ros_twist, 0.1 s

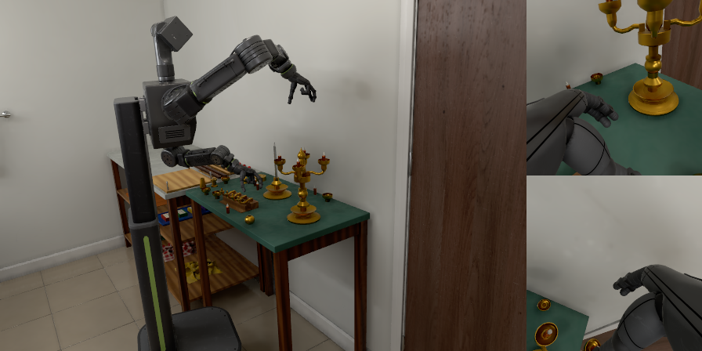R 561 -94 482, 0 0 -100, 100 0 0, 81, tips 13 -11 103, 20 89 104, 5 90 105, -8 34 56, -18 33 50. L 356 -5 120, 6 -53 -85, -100 -5 -4, 63, tips 13 -1 104, 20 -77 105, 5 -76 105, -8 -34 55, -18 -33 50. Base. Camera -88 -1663 695, 27 92 -29, 95 -30 -6

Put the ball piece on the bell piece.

right_twist: {linear: {x: 0.000, y: 0.000, z: 0.000}, angular: {x: 0.00, y: 0.00, z: 0.00}}
right_gripper: {position: 0.081}
right_thumb: {thumb_x: 0.000, thumb_y: 0.000, thumb_z: 0.000}
right_index: {index_x: 0.000, index_y: 0.000, index_z: 0.000}
right_middle: {middle_x: 0.000, middle_y: 0.000, middle_z: 0.000}
right_ring: {ring_x: 0.000, ring_y: 0.000, ring_z: 0.000}
right_little: {little_x: 0.000, little_y: 0.000, little_z: 0.000}
left_twist: {linear: {x: -0.106, y: -0.146, z: -0.129}, angular: {x: -0.05, y: 0.08, z: 0.09}}
left_gripper: {position: 0.062}
left_thumb: {thumb_x: 0.000, thumb_y: 0.000, thumb_z: 0.000}
left_index: {index_x: 0.000, index_y: 0.000, index_z: 0.000}
left_middle: {middle_x: 0.000, middle_y: 0.000, middle_z: 0.000}
left_ring: {ring_x: 0.000, ring_y: 0.000, ring_z: 0.000}
left_little: {little_x: 0.000, little_y: 0.000, little_z: 0.000}
cmd_vel: {linear: {x: 0.000, y: 0.000}, angular: {z: 0.00}}
